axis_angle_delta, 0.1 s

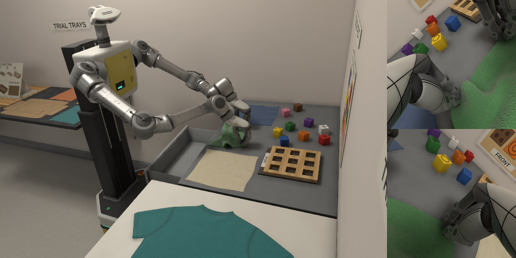R 787 -31 803, 0 0 -100, 98 21 0, 0, tips 18 45 134, 26 56 136, 6 53 135, -11 55 131. L 737 129 803, -5 0 -100, -100 6 5, 0, tips 18 -47 134, 25 -55 136, 8 -51 136, -11 -51 131. Base. Camera 1136 -1184 1528, -41 78 -47, 91 41 -11

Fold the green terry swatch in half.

right position: 0.0 0.0 -0.1; gripper: 0.1; thumb: 0.0 0.3 -0.1; index: -0.1 -0.2 -0.1; middle: 0.0 -0.1 -0.1; ring: 0.0 0.0 0.0
left position: 0.0 0.0 -0.2; thumb: 0.5 -3.7 -2.0; index: -0.6 2.2 -1.1; middle: -0.4 1.2 -0.6; ring: 0.0 0.0 0.0
base: 0.0 0.0 0.0
